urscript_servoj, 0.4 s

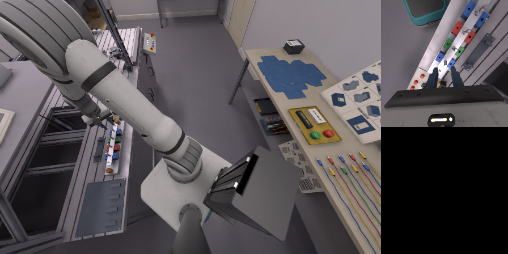R joints -8 30 114 0 37 19, 536 68 120, 0 0 -100, 19 98 0, 31. Torso joints 517. Base. Camera -38 96 734, 28 -40 -87, -82 -57 0
servoj([-0.1419, 0.5206, 1.9859, -0.0005, 0.6395, 0.3344])
rq_move(184)
set_torso([0.517])
set_base([0.000, 0.000, 0.0000])

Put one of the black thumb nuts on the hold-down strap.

servoj([0.0005, 0.6661, 1.7920, -0.0022, 0.6835, -0.5547])
set_base([0.000, 0.000, 0.0001])
